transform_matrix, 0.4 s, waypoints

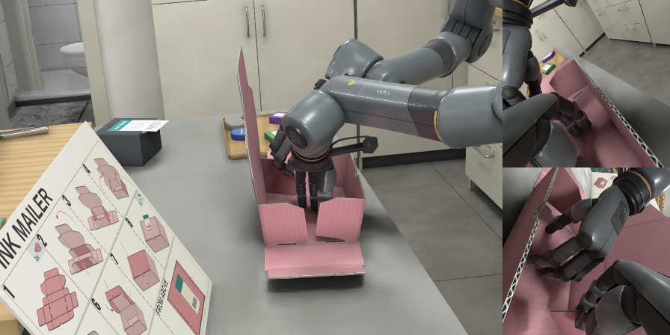R 483 -95 847, 43 -29 -85, 58 81 2, 0, tips 17 40 123, 24 53 124, 6 54 124, -12 42 117. L 439 11 798, 1 0 -100, 8 100 0, 52, tips 16 -16 123, 27 -85 125, 6 -85 124, -16 -85 121. Base. Camera 585 1178 1321, -2 -94 -35, -100 5 -7
right matrix: -0.689 0.580 0.434 0.483 0.505 0.814 -0.286 -0.095 -0.519 0.022 -0.854 0.847; gripper: 0.000; thumb: 0.017 0.040 0.123; index: 0.024 0.053 0.124; middle: 0.006 0.054 0.124; ring: -0.012 0.042 0.117
left matrix: -0.997 0.083 0.007 0.439 0.083 0.997 -0.005 0.011 -0.007 -0.004 -1.000 0.798; gripper: 0.052; thumb: 0.016 -0.016 0.123; index: 0.027 -0.085 0.125; middle: 0.006 -0.085 0.124; ring: -0.016 -0.085 0.121
base: 0.000 0.000 0.000

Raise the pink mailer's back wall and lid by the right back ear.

right matrix: -0.703 0.584 0.407 0.481 0.511 0.812 -0.283 -0.097 -0.495 0.009 -0.869 0.835; thumb: 0.022 0.071 0.107; index: 0.023 0.035 0.116; middle: 0.006 0.046 0.120; ring: -0.012 0.049 0.121
left matrix: -0.997 0.080 0.001 0.440 0.080 0.997 0.010 0.017 0.000 0.010 -1.000 0.783; gripper: 0.059; thumb: 0.017 -0.010 0.124; middle: 0.006 -0.085 0.125
